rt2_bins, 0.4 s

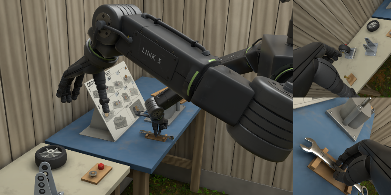R 497 -490 23, 0 0 -100, -14 -99 0, 9, tips 13 29 104, 20 51 105, 5 50 105, -8 33 53, -18 33 48. L 512 319 503, 0 0 -100, -90 43 0, 81, tips 13 10 103, 18 -89 104, 3 -90 105, -11 -90 102, -24 -88 86. Base. Camera 262 953 782, 18 -91 -37, -98 -21 2

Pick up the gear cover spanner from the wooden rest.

0 128 128 137 128 128 128 255 128 133 126 128 125 127 128 125 127 128 128 126 128 128 126 128 128 128 128 128 128 0 128 128 128 128 128 128 128 128 128 128 128 128 128 128 128 128 128 128
